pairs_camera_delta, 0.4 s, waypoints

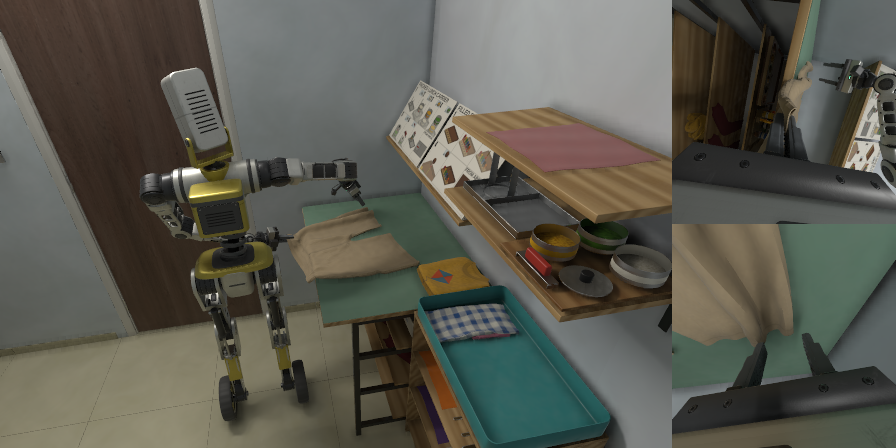R 126 -119 2006, 50 62 60, -36 -48 80, 50. L -217 68 1864, 89 -4 45, 20 -86 -48, 3. Base. Camera 1826, -5 -85 -53

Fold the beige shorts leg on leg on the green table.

R: position x=+0 y=+4 z=+5 rotation rx=+0.2 ry=+0.0 rz=+0.0 grip=-3 | L: position x=+0 y=+0 z=+0 rotation rx=+0.0 ry=+0.0 rz=+0.0 grip=+2 | base forward=+0 left=+0 turn_left=+0.0
